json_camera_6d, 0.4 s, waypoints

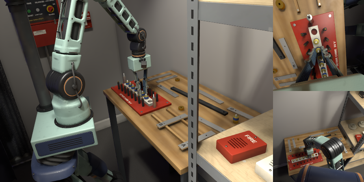R 29 -1 1195, 10 89 44, -87 29 -41, 21. Base. Camera 577, -10 -89 -44
{"arm": {"position": [0.029, -0.001, 1.195], "rotation": [0.491, 0.338, -0.803, -0.865, 0.295, -0.405], "gripper": 0.021}, "base": [0.000, 0.000, 0.000]}

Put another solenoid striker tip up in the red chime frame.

{"arm": {"position": [0.030, 0.004, 1.197], "rotation": [0.498, 0.335, -0.800, -0.861, 0.298, -0.412], "gripper": 0.036}, "base": [0.000, 0.000, 0.000]}
